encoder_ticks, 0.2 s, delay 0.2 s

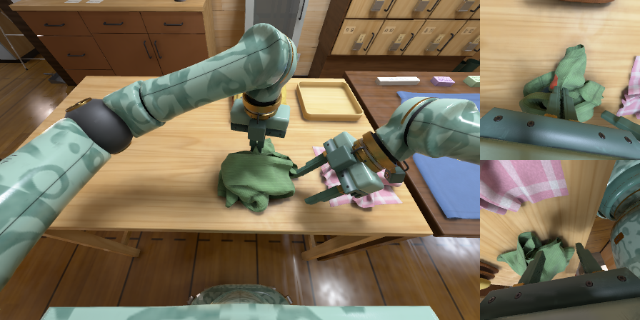R joints 85 69 -75 136 120 -71 -13, 383 -149 61, -4 59 -81, -100 -7 0, 60. L joints 91 3 -71 92 128 -137 -57, 479 -42 71, 0 -1 -100, -22 -98 1, 4. Torso joints 189. Base. Head 0 55. Camera 208 0 410, 57 0 -82, 0 -100 0
3017,2833,1190,3598,3409,1237,1905,60,3088,2086,1238,3096,3501,489,1402,4,189,0,0,2048,2046,2675

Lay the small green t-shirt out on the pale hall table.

3015,2832,1189,3597,3407,1239,1903,60,3193,2095,1231,3075,3605,493,1507,3,190,0,0,2048,2046,2675
